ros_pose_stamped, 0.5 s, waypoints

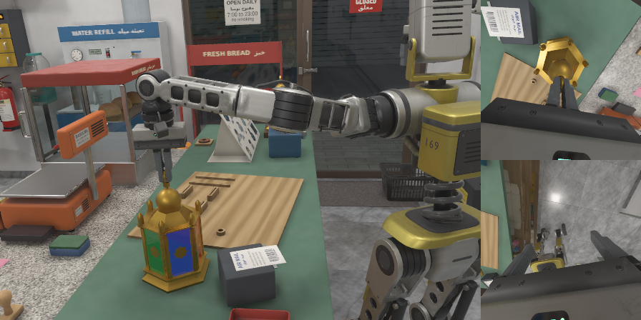R 388 -217 416, 0 0 -100, 0 -100 0, 110. L 46 714 260, 0 0 -100, 25 97 0, 6. Base. Camera -832 767 603, 91 -24 -34, -27 -96 -5
right_pose: {position: {x: 0.3881, y: -0.2171, z: 0.4156}, orientation: {x: -1.000, y: 0.000, z: 0.000, w: 0.001}}
right_gripper: {position: 0.1100}
left_pose: {position: {x: 0.0462, y: 0.7140, z: 0.2600}, orientation: {x: 0.126, y: 0.992, z: 0.001, w: 0.001}}
left_gripper: {position: 0.0056}
base: {forward: 0.0000, left: 0.0000, turn_left: 0.000}

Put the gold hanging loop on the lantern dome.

right_pose: {position: {x: 0.3883, y: -0.2167, z: 0.4158}, orientation: {x: -1.000, y: 0.000, z: 0.000, w: 0.001}}
left_pose: {position: {x: 0.0462, y: 0.7140, z: 0.2580}, orientation: {x: 0.125, y: 0.992, z: 0.001, w: 0.001}}
left_gripper: {position: 0.0000}
